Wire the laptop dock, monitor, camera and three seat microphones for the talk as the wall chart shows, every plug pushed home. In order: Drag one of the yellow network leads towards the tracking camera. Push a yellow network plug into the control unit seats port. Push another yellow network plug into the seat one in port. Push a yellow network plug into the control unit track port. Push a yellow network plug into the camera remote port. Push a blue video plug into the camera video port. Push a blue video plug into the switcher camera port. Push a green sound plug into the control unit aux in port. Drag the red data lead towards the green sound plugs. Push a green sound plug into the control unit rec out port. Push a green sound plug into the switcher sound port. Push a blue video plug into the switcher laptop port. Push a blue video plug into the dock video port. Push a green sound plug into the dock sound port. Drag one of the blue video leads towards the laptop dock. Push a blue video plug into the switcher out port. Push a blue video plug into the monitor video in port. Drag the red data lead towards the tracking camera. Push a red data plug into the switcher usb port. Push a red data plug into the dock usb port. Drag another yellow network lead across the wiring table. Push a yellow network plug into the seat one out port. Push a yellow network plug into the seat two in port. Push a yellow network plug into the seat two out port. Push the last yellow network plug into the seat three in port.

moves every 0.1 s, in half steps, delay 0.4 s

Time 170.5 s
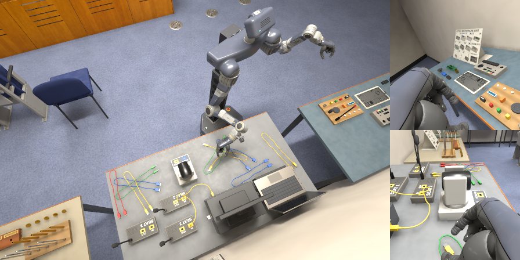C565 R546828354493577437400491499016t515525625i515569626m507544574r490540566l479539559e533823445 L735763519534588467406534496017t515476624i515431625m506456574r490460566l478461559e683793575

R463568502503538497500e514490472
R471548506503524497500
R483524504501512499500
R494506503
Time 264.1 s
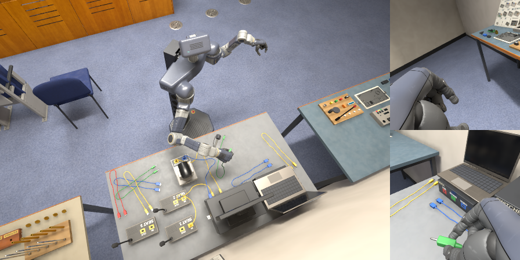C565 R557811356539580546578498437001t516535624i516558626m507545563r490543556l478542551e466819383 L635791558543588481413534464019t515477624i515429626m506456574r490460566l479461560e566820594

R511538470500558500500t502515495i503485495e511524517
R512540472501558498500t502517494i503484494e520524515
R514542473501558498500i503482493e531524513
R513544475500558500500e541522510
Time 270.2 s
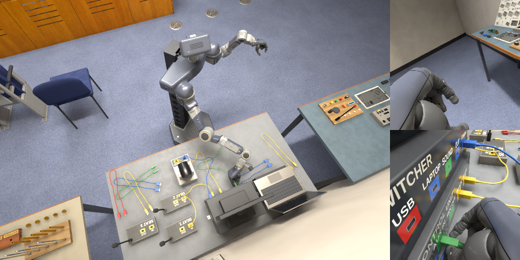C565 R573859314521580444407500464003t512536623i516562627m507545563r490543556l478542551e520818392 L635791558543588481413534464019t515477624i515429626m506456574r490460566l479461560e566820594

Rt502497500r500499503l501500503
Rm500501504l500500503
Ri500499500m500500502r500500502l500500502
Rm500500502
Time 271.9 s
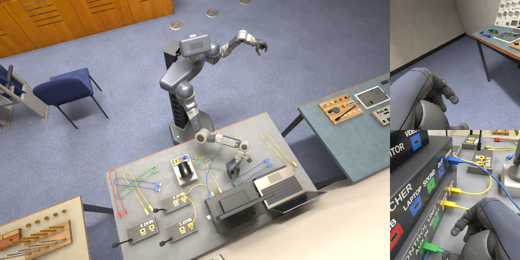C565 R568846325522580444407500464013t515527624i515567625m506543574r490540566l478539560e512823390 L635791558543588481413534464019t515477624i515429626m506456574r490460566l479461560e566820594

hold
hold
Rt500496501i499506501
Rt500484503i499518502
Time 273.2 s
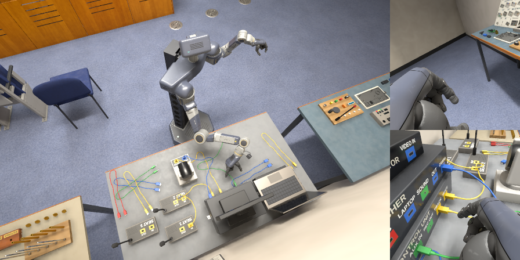C565 R567841329521580444407500464070t515489623i515605624m506543574r490540566l478539560e511823389 L635791558543588481413534464019t515477624i515429626m506456574r490460566l479461560e566820594

R475466512500472500500t500516498i500483496
R472460507500464500500t500512495i500487490
R473456505500454500500t500510489i501488484
R475454506500446500500t501510485i501489488e427510491
R475452510500444500500t501510487i502489493e428508494
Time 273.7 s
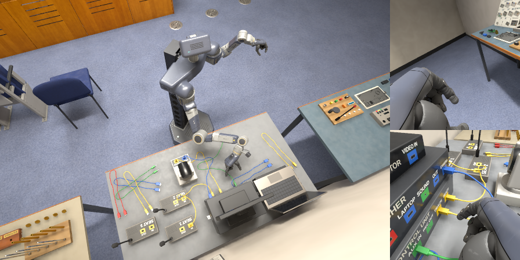C565 R565838330525580446409500458060t515495624i515597625m506543574r490540566l478539560e507824389 L635791558543588481413534464019t515477624i515429626m506456574r490460566l479461560e566820594

R475452517500444500500t501512492i501490498e433506498
R479456522500444500500t501510498i501492500e440506502
R484460528500444500500t502511499e446504504
R488462534500444500500t501504500i500499500e452504504
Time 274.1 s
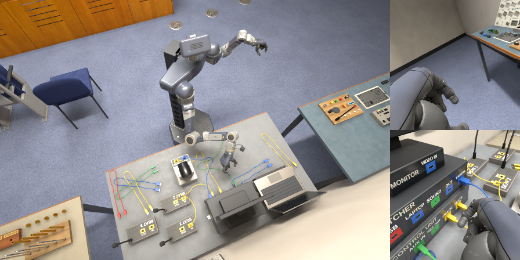C565 R560829332541580457428500431033t515512614i516577609m506543574r490540566l478539560e493828387 L635791558543588481413534464019t515477624i515429626m506456574r490460566l479461560e566820594

R490466541500442500500t500499499i501496498m500500499r500500499l501501499e458502505
R494470549500442500500t499497500i500497500m500501500r500501500l501500500e465502505
R498472554500444500500t500502500r500500501e473500505
R503476565500444500500m500500501r500500501e480498504
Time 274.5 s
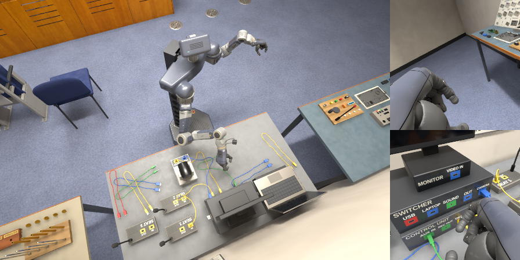C565 R557819338555580478463500407016t517525607i517567608m506543574r490540566l478539560e480829387 L635791558543588481413534464019t515477624i515429626m506456574r490460566l479461560e566820594

R508478575501444498500t501504500e487498502
R512478587503452499500t500504498i501494497m500500499r500500499l500500499e497496497
R513474591502464501500t500501500i500500499m499500500r500500499l500501500
R510470574500478500500i500501500m500500501r500501500
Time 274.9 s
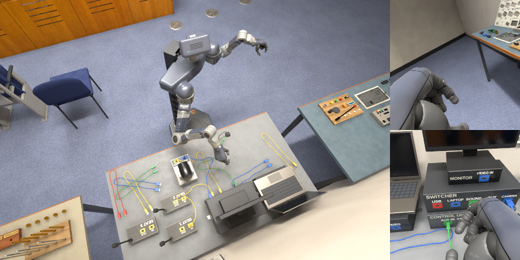C565 R556812350559581505509499400013t517526606i517565608m506544574r490540566l479539560e471829389 L635791558543588481413534464019t515477624i515429626m506456574r490460566l479461560e566820594

R507472547m500500501r500500501
R503484522
Rl500499500
R498498499
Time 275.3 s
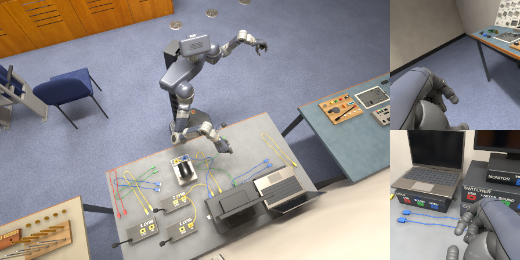C565 R559808367555580523538500408007t517530605i518562606m506544573r490540566l479539559e471828388 L635791558543588481413534464019t515477624i515429626m506456574r490460566l479461560e566820594

hold
hold
B501495494
B502486483
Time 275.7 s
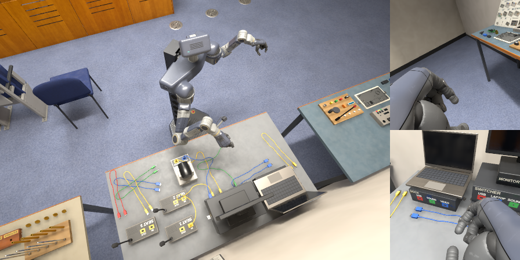C565 R560804374554580525542500409010t517529606i518564607m506543574r490540567l479539560e473826386 L635791558543588481413534464019t515477624i515429626m506456574r490460566l479461560e566820594

B503475470
B504466458
B505457448
B505450439
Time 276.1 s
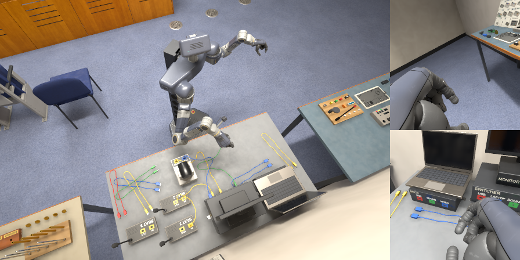C565 R559804373554580524541500409010t517529606i518564607m506543574r490540567l479539560e472826385 L635791557543588480413534465019t515477624i515429626m506456574r490460566l479461560e566820593

B505445432
B505442427
B505439424
B505438423
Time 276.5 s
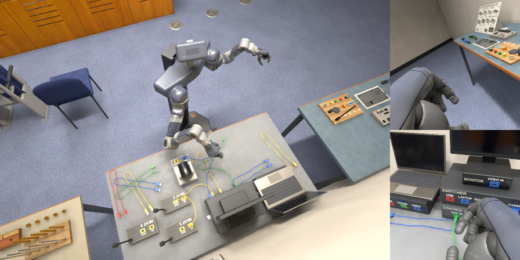C565 R538804352557580518530500405010t517529606i518564607m506543574r490540567l479539560e453826375 L635791526540588475409534476019t515477624i515429626m506456574r490460566l479461560e572820570

B505439425
B505442428
B505446433
B505452440
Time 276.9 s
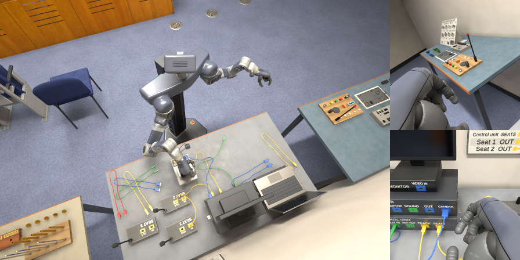C565 R487804319559580503506500400010t517529606i518564607m506543574r490540567l479539560e406826361 L625791464533588466406534498019t515477624i515429626m506456574r490460566l479461560e573820517

B505459449
B504467460
B503477471
B502487484
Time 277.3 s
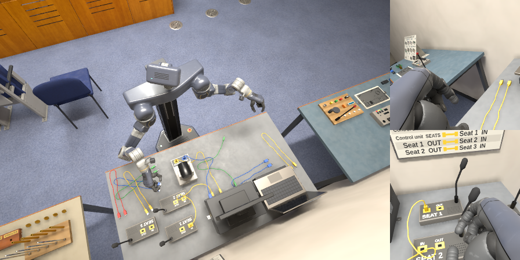C565 R443804302559580492487500401010t517529606i518564607m506543574r490540567l479539560e377826359 L605791418526588461407534516019t515477624i515429626m506456574r490460566l479461560e566820486

hold
hold
hold
hold
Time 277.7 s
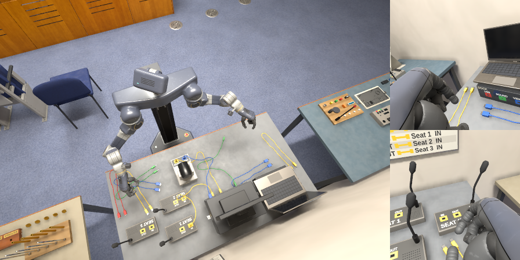C565 R412804296558580485474500403010t517529606i518564607m506543574r490540567l479539560e354826361 L587790390521588458410534528019t515477624i515429626m506456574r490460566l479461560e558820463

hold
hold
hold
hold
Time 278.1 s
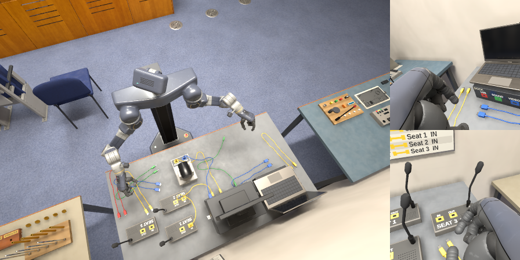C565 R411804296557580484474500404010t517529606i518564607m506543574r490540567l479539560e352826361 L588791389520588458410534528019t515477624i515429626m506456574r490460566l479461560e557820461

R489494504501494504500
R472494506501486508500
R456508508501476515500
R446528510503470518500
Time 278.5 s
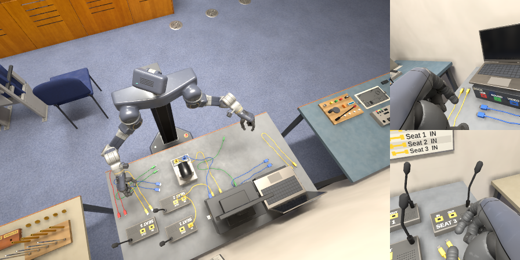C565 R410804296558580484473500404010t517529606i518564607m506543574r490540567l479539560e352826361 L587791389520588458411534529019t515477624i515429626m506456574r490460566l479461560e557820461

R435546510503464525500
R428558513500458528500
R426566513496454529500
R428572513494454530500e487512544
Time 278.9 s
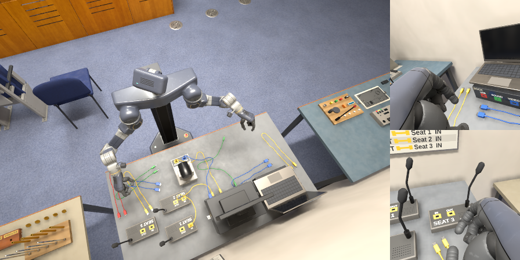C565 R405804297554584490483499401010t517529606i518564607m506543574r490540567l479539560e350825363 L587791389520588458411534529019t515477624i515429626m506456574r490460566l479461560e557820461

R430578512492456531500
R429582510491456531500
R435586510487458528500
R442590509487462527500
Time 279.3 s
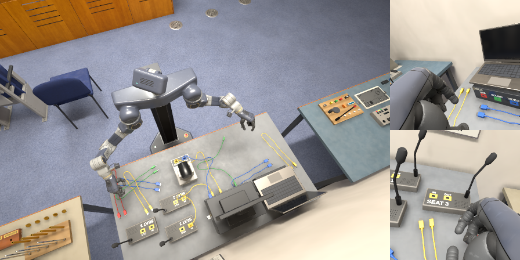C565 R390817300537593504514499401010t517529606i518564607m506543574r490540567l479539560e347828371 L587791389520588458411534529019t515477624i515429626m506456574r490460566l479461560e557820461

R452592508487466522500e514528542
R464588507489472517500e516526537
R478572504494484511500
R491550504496494506500
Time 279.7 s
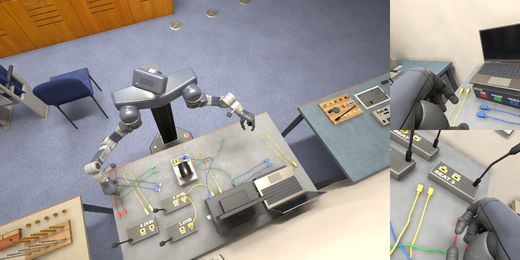C565 R374835302514599506545499411010t517529606i518564607m506543574r490540567l479539560e346832381 L587791389520588458411534529019t515477624i515429626m506456574r490460566l479461560e557820461

R498524501
hold
hold
R499498503
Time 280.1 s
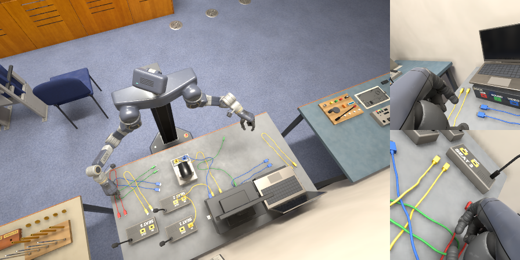C565 R365855303501600500562500421010t517529606i518564607m506543574r490540567l479539560e351839389 L587791389520588458411534529019t515477624i515429626m506456574r490460566l479461560e557820461

R498504501
R495526498
R493548492
R493552492
R494544496
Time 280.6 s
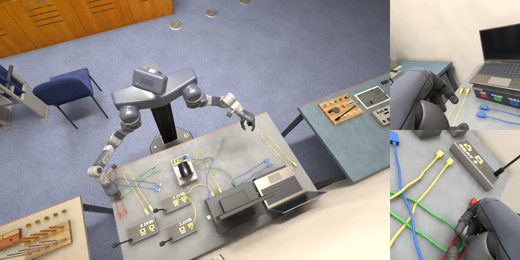C565 R365857303500600500562500421010t517529606i518564607m506543574r490540567l479539560e352840390 L587791389520588458411534529019t515477624i515429626m506456574r490460566l479461560e557820461

R497534499
R498528501
R498516501
hold
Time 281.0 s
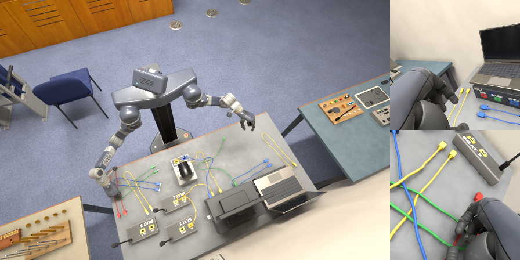C565 R364865301500600500562500421010t517529606i518564607m506543574r490540567l479539560e354842390 L587791389520588458411534529019t515477624i515429626m506456574r490460566l479461560e557820461

hold
hold
Rt500504501i500496501
hold
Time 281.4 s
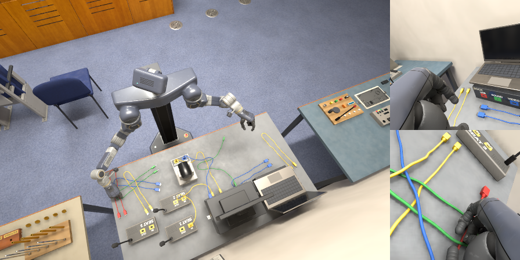C565 R364871301500600499562500421009t517530606i518564607m506543574r490540567l479539560e356843391 L587791389520588458410534529019t515477624i515429626m506456574r490460566l479461560e557820461

Ri500495500
Rt500499500i501495500
Rt500498500i501495500
Ri501495500
Ri500495500
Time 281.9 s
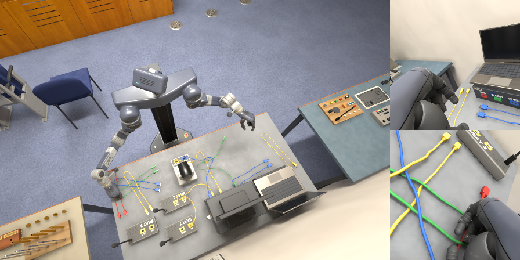C565 R363871301499600499562500421007t517531606i518562608m506543574r490540567l479539560e356843391 L587791389520588458410534529019t515477624i515429626m506456574r490460566l479461560e557820461

Ri500495500
Ri500496500
Ri501496500
Ri501496499
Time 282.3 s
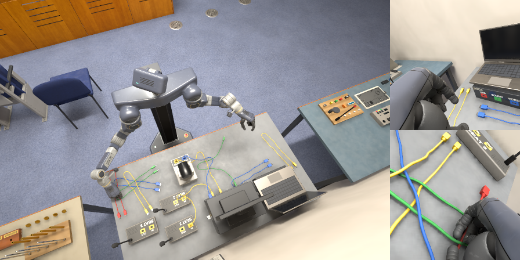C565 R364871300500600499562500421005t518530606i519556608m506543574r490540567l479539560e356843391 L587791389520588458410534529019t515477624i515429626m506456574r490460566l479461560e557820461

Rt500501500i500499500r500500499
Rt500504500i500498499m500500498r500500498l500501498
Rt500505499i500498498m500500497r500500497l501500497
R501504502m500500497r500500497
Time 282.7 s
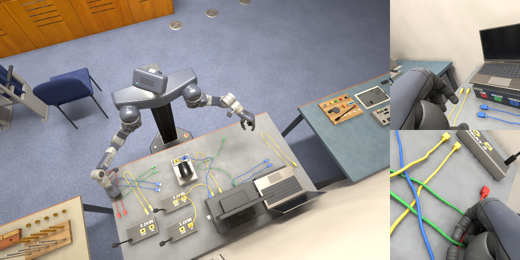C565 R364871300500600499562500421002t517530606i519551607m506543574r490540567l479539560e356843391 L587791389520588458410534529019t515477624i515429626m506456574r490460566l479461560e557820461

Rt500503499i501496498m500500497r500500497l501501497
Rm500500497r500500497l501500497
Rt500502500m500500497r500500497
Rt500503499m500500497r500500497l500500498
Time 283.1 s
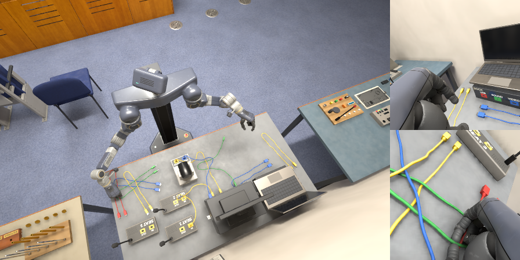C565 R363871301499600499562500421000t518533605i520549607m506544573r490540565l479539558e356843391 L587791389520588458411534529019t515477624i515429626m506456574r490460566l479461560e557820461

Rm500500497
Ri500495497m500500497r500501498l500501499
R501502502t500504499i500494497m500501498l500501499
R501494502t501507497i502491495m500501498
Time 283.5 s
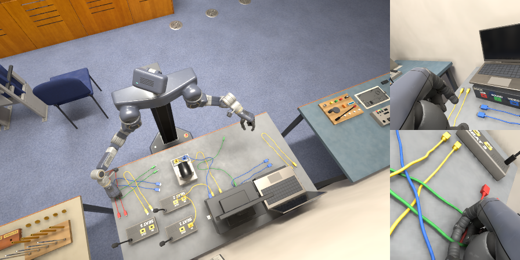C565 R363871301500600499562500421000t518535606i520549607m506544569r490540561l479539554e356843391 L587791389520588458411534529019t515477624i515429626m506456574r490460566l479461560e557820461

R501484502i502491494m500501498r499501498l500501499e489492498
R501476502t501508496l500501499
R499472503i502491494l500501499
R498460501m500500499r500501499l500501499
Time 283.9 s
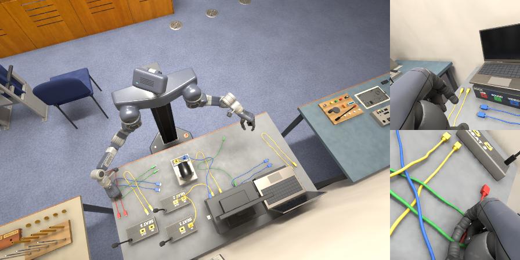C565 R363871301500600499562500421000t518535606i519549607m506544565r491540559l479540553e356843391 L587791389520588458410534529019t515477624i515429626m506456574r490460566l479461560e557820461

R501452502
R501452502r500501499
R498462501r500501499
R498478501
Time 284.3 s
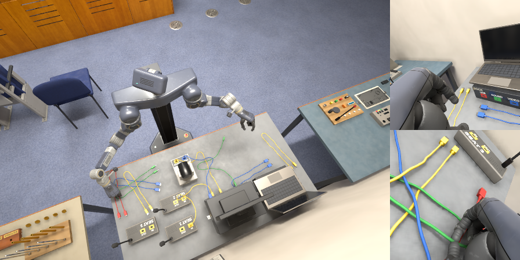C565 R364866301500600500562500421000t518535606i520549607m506545564r490541557l478542552e353841390 L587791389520588458411534529019t515477624i515429626m506456574r490460566l479461560e558820461

hold
hold
hold
hold
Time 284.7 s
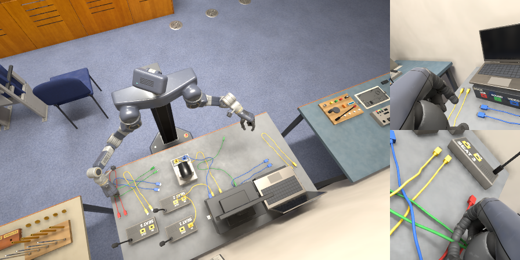C565 R364857301500600499562500421000t518535606i520549608m506545563r490542556l478542551e351839388 L587791389520588458411534529019t515477624i515429626m506456574r490460566l479461560e557820461

hold
hold
hold
R509472507497500499500
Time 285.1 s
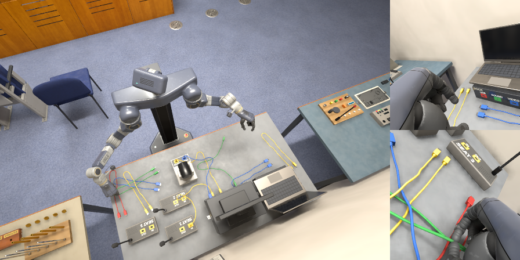C565 R364857301500600500562500421000t518535606i520549608m506545563r490543556l478542551e351839388 L587791389520588458411534529019t515477624i515429626m506456574r490460566l479461560e557820461

R520444514496500500500
R528422517494500500500e483482494
R532414516493500498500e477476490
R532410518492500497500
R532408518492500497500
